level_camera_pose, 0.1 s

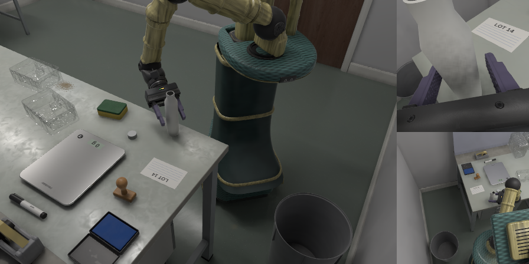R -86 680 806, 39 41 -82, -90 0 -43, 63. Camera 1506, 0 68 74, 100 0 0
R478670452539541418410500457063

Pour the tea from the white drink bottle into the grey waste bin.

R478670452539541418410500457029
